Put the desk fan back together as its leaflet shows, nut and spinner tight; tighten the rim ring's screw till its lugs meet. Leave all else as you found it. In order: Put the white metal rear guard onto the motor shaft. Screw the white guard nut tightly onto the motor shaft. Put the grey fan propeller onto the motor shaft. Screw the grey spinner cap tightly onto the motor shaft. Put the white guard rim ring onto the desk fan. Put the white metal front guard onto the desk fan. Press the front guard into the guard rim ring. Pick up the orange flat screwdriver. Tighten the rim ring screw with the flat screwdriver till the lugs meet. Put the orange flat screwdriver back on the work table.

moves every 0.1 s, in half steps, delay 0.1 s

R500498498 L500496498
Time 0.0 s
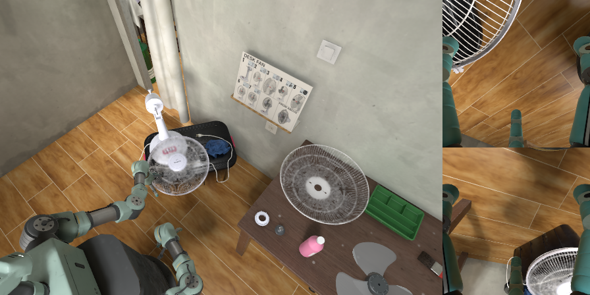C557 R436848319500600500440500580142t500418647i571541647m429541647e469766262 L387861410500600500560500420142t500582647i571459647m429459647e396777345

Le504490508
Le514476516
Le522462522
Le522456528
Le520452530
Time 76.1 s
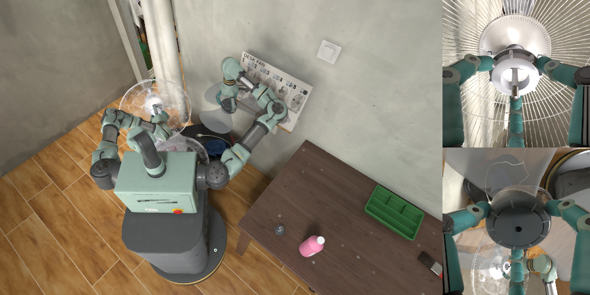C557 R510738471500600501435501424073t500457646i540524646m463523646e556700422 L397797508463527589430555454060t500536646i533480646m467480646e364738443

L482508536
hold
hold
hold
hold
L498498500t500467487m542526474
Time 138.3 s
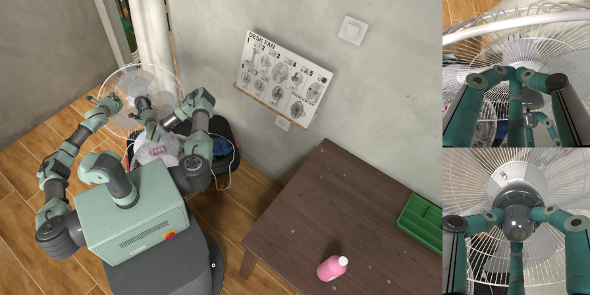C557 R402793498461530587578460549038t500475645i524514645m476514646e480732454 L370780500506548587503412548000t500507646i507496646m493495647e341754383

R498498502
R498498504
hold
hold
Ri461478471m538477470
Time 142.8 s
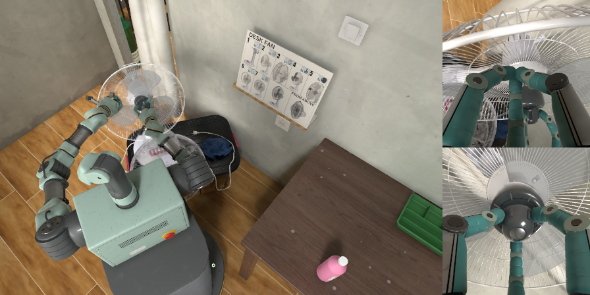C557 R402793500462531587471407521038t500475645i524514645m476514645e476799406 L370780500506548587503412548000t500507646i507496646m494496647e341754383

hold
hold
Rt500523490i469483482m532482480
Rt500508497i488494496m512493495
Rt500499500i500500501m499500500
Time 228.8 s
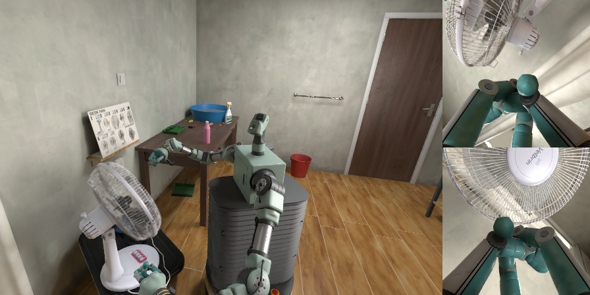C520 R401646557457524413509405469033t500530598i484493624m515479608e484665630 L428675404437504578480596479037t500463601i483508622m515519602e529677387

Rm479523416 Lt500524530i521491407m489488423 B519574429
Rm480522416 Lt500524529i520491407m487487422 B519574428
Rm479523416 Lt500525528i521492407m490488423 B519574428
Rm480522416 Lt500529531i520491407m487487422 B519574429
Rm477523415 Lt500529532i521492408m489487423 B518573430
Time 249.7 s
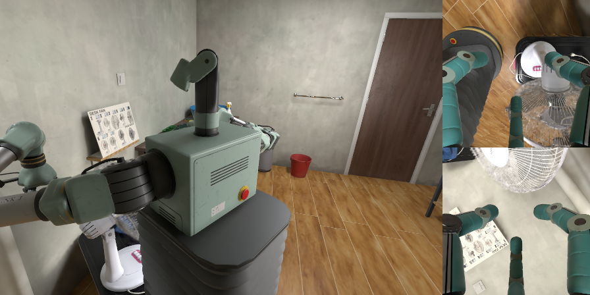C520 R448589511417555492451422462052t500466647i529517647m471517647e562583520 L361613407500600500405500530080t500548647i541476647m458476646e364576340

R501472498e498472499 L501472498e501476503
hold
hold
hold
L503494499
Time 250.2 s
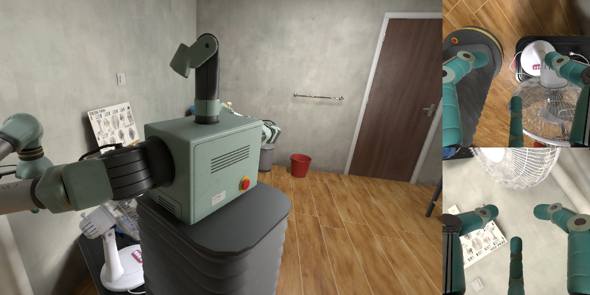C520 R448585511417555492451422462052t500466647i529517647m471517647e562579520 L361609407500600500405500530080t500548647i541476647m458476646e365573340

hold
hold
L502496496
B500498500
B498492501
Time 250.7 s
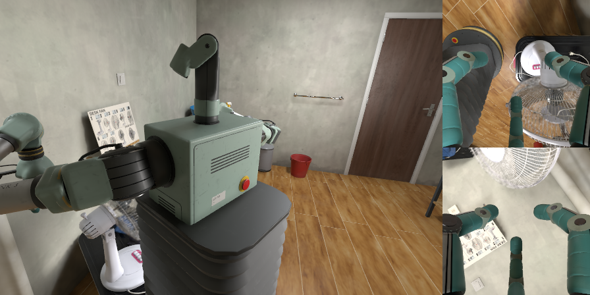C520 R448585511417555492451422462052t500466647i529517647m471517647e562579520 L361609407500600500405500530080t500548647i541476647m458476646e365572340

B495483503
B493474504
B491465505
B489456506
R507498504 B487449508
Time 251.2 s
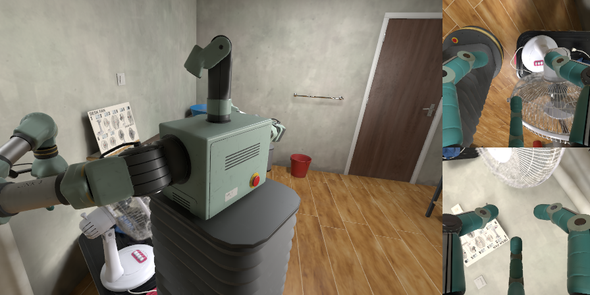C520 R459584518417555491452422461052t500466647i529517647m471517647e574578529 L374609413500600500404500529080t500548647i541476647m458476646e379572347

B485443509
B484439509
B484435510
B483433510
B483432510
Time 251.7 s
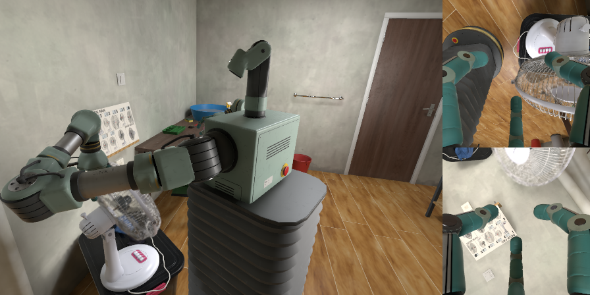C520 R483584536418555488453422459052t500466647i529517647m471517647e596579551 L401609428500600500403500525080t500548647i541476647m458476646e408572362

B483434510
B483436510
B484439509
B486444508
B487450507
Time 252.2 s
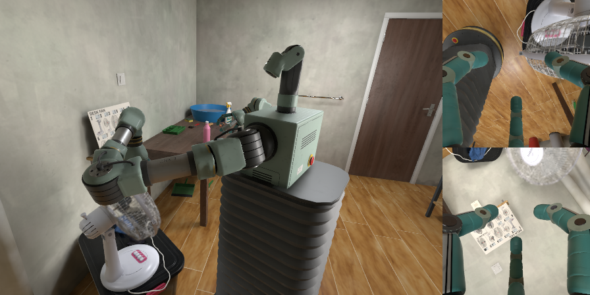C520 R507584556418555485455421458052t500466647i529517647m471517647e619579574 L429609445499600500402499522080t500548647i541476647m458476646e438572378

B489458506
B491466505
B494475504
B496484503
B498493501
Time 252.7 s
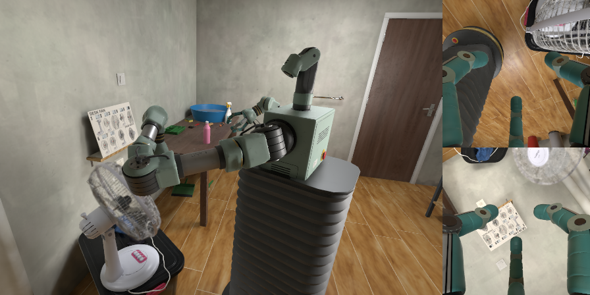C520 R518585565418555484456421457052t500466647i529517647m471517647e629579585 L442609453499600500402499520080t500548647i541476647m458476646e451572386

B501496500
B504494500
B506488501
B508482501
B511477501
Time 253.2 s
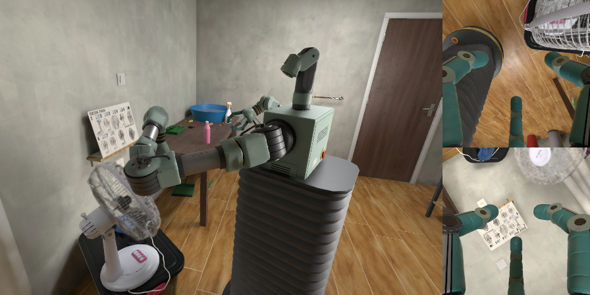C520 R518584570418556484455422457052t500466647i529517647m471517647e631579591 L443609457500600500402500520080t500548647i541476647m458476646e454572392

B514473501
B516468502
B518463502
B520459502
B522455502
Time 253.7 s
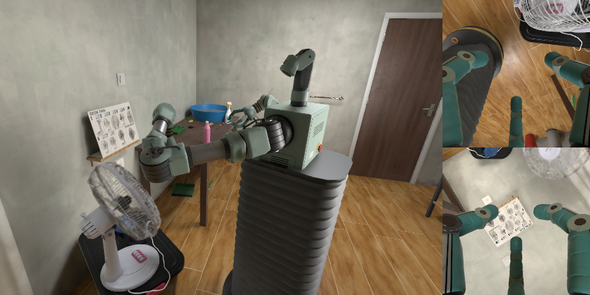C520 R521584589419555483456422456052t500466647i529517647m471517647e633579611 L446609476500600500402500519080t500548647i541476647m458476646e457572411

B523451502
B525448502
B527445503
B529442503
B530439503
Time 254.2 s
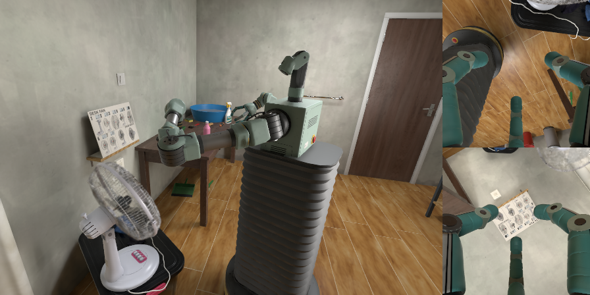C520 R525584620419555482456422456052t500466647i529517647m471517647e637579643 L451609506500600500402500518080t500548647i541476647m458476646e463572441

B531437503
B532435503
B532433503
B533432503
B533432503
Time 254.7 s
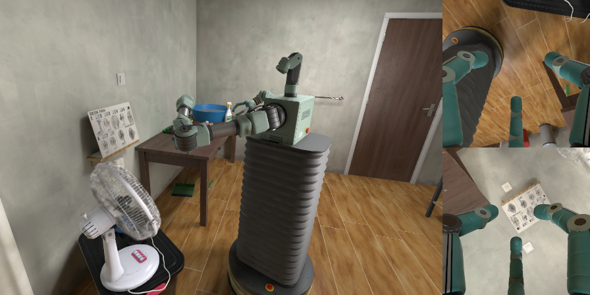C520 R530584658419555481457422456052t500466647i529517647m471517647e642579682 L457609543500600500402500517080t500548647i541476647m458476646e469572477

B533432503
B533432503
B533433503
B533434503
L501498498 B532435503
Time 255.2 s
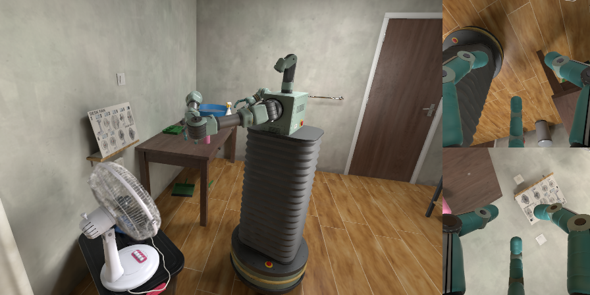C520 R534584697419555481457421455052t500466647i529517647m471517647e646579722 L463609582500600500401500516080t500548647i541476647m458476646e476572516

B531437503
B529439503
B528442503
B527444503
B526447503
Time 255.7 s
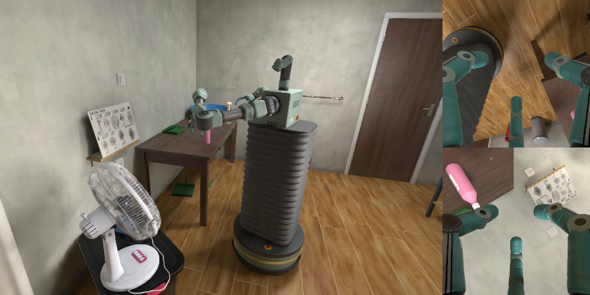C520 R538584732419555480458421455052t500466647i529517647m471517647e649578758 L468609615500600500401500515080t500548647i541476647m458476646e481572550

B524451502
B522455502
B520459502
B518463502
B516468501
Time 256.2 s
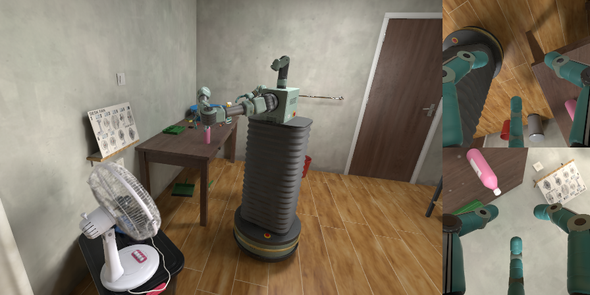C520 R540585757419555479458421455052t500466647i529517647m471517647e651578784 L471609640500600500401500514080t500548647i541476647m458476646e485572575

B514472501
B511477501
B508482501
B506488501
B504493501
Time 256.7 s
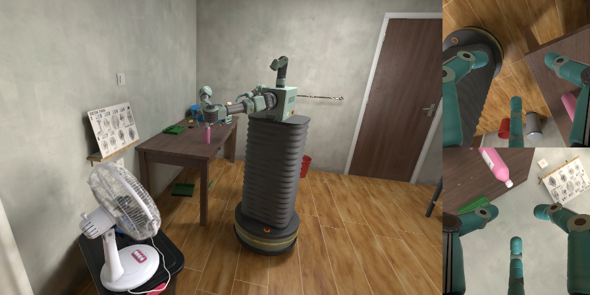C520 R541585770419555479458421454052t500466647i529517647m471517647e652578797 L472609653500600500401500514080t500548647i541476647m458476646e486572587

B502497500
B501496500
B503492500
B506486501
B508481501
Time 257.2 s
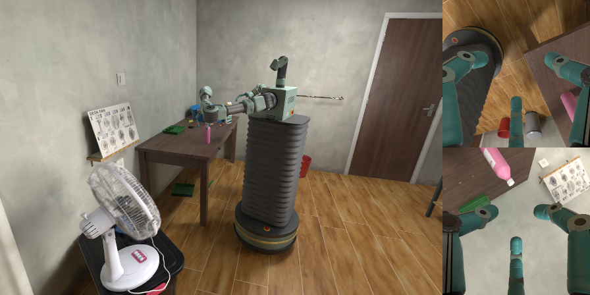C520 R541584772420556479458422454052t500466647i529517647m471517647e652579801 L473609655500600501401500514080t500548647i541476647m458476646e487572591

B510476501
B512471501
B515466502
B517461502
B518457502
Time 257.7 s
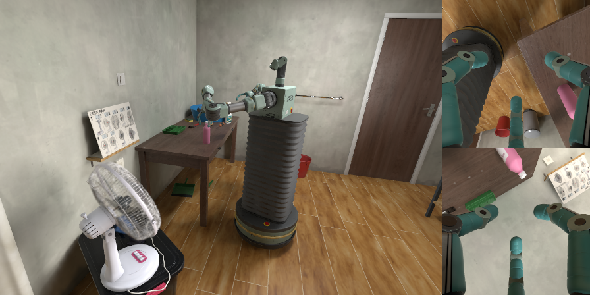C520 R543584790420555478458422454052t500466647i529517647m471517647e654579819 L475609672500600500401500513080t500548647i541476647m458476646e490572608

B519453502
B521449503
B523445503
B525442503
B526439503
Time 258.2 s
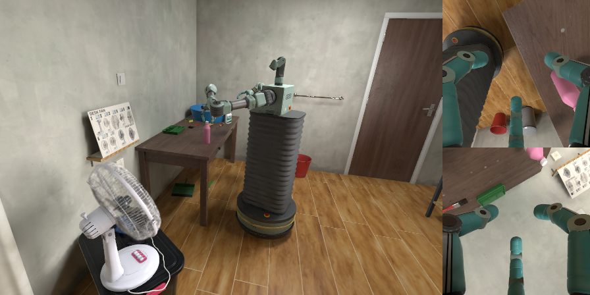C520 R547584819420555478459422453052t500466647i529517647m471517647e657579849 L480609701500600500401500512080t500548647i541476647m458476646e496572636

B527437503
B527435503
B528433503
B529432504
B530431504
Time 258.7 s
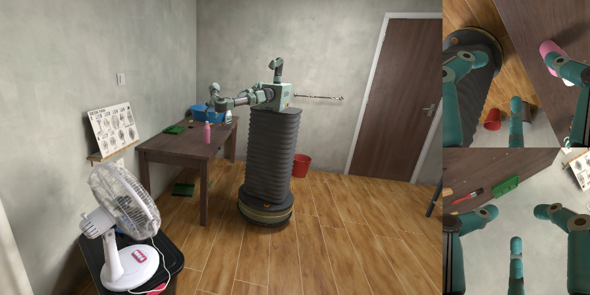C520 R551584856420555476460422453052t500466647i529517647m471517647e661579887 L486609737500600500401500511080t500548647i541476647m458476646e502572672

B530430503
B529430503
B529431503
B529432504
B529433504
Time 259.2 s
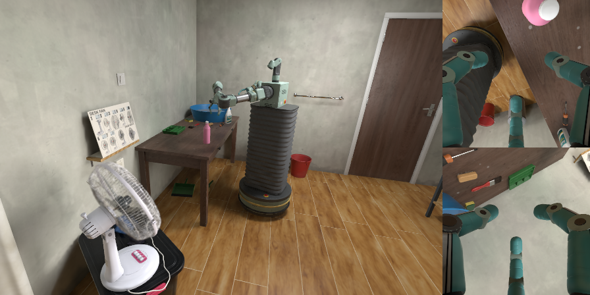C520 R555584895420555475460421453052t500466647i529517647m471517647e664579927 L491609775500600500400500510080t500548647i541476647m458476646e508572710

B528434503
B527436503
B526438503
B525441503
B523444503
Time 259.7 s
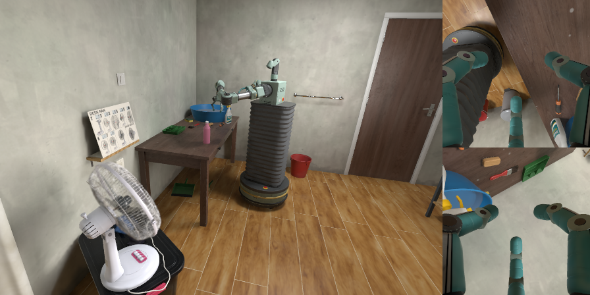C520 R558585931421555474461421452052t500466647i529517647m471517647e667579964 L496609810500600500400500509080t500548647i541476647m458476646e513572745

B522448503
B520452502
B519455502
B517459502
B515464502
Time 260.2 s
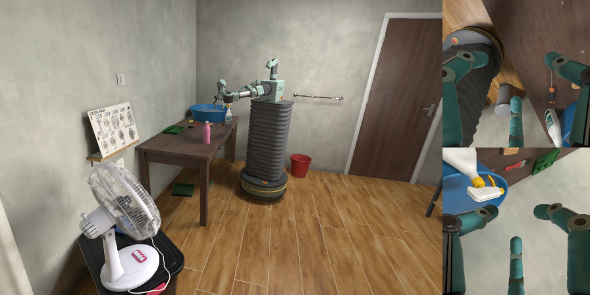C520 R560585957421555474461421452052t500466647i529517647m471517647e669579992 L499609836500600500400500508080t500548647i541476647m458476646e517572772

B513470501
B511474501
B509479501
B506484501
B504490501
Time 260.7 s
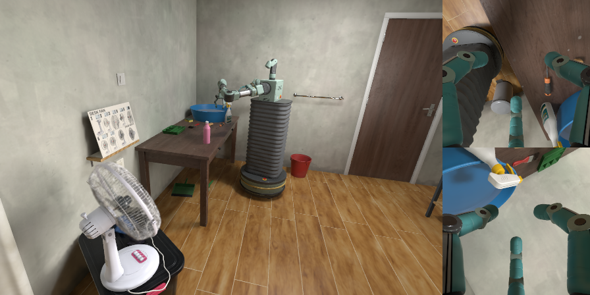C520 R561585971421555473461421452052t500466647i529517647m471517647e670579999 L500609850500600500400500507080t500548647i541476647m458476646e519572785

B502495500
hold
hold
hold
hold
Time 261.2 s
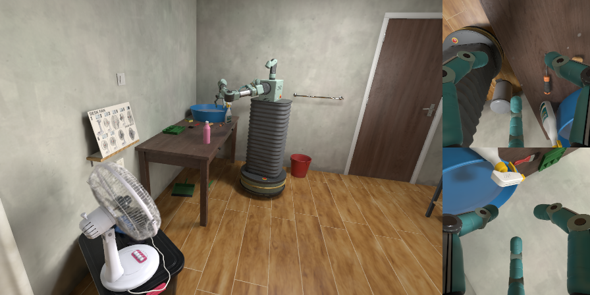C520 R561584972421555473461422451052t500466647i529517647m471517647e670579999 L500609851500600500400500507080t500548647i541476647m458476646e519572786

hold
L501524532500506500500t500494500i495503500m505503500e490512527
L499550563500514500500t500488500i489506500m510506500
L496572588500520500500t500488500m510506500
L494578596500522500500t500488500i489506499m510506500
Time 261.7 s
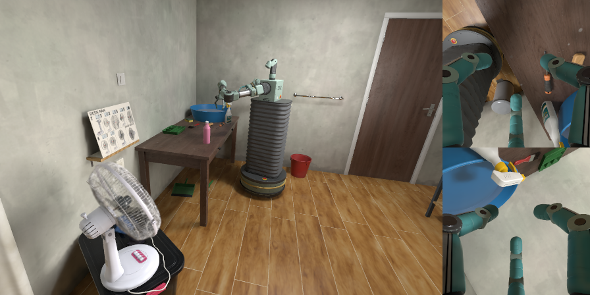C520 R561584972421555473461422452052t500466647i529517647m471517647e670579999 L500615859500600500401500513061t500538647i533481647m466481647e517576793

L495580599499520502500t500488500i489506499m510506500
L496580597499520502500t500497499i495503499m504502499
L497580596501522503500t500486495i482511493m518510493
L496582593501522503500t500498500i497502500m504502500e520586603
L496586588501520503500t500490497i489506495m512507496
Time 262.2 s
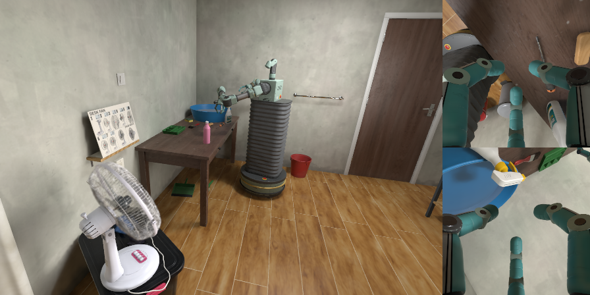C520 R561584972421555473461422452052t500466647i529517647m471517647e670579999 L498633879500600499404500529026t500522644i517490643m482489643e517591814

L496592584502516501500t500504502i506497503m496498503
L496596581502514501500i505497503
L497598578502514501500
L497600575501514503500t500502501m497498501
L498594569501512503500
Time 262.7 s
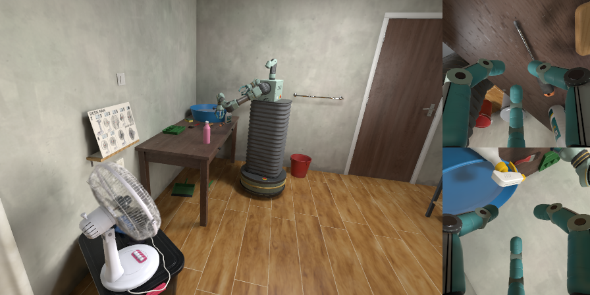C520 R561584972421555473461422452052t500466647i529517647m471517647e670578999 L497653897500600499408500539035t500526646i522487647m478488646e525607834

L497568548501508503500
hold
L499510506
hold
hold
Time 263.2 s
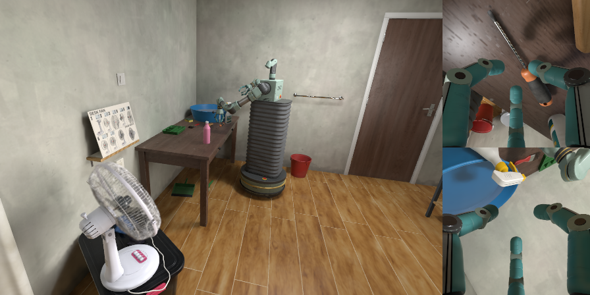C520 R561584972421555473461421452052t500466647i529517647m471517647e670578999 L497662903499600499409499542036t500526646i522487647m478487646e529611841

hold
hold
hold
L500496496
hold
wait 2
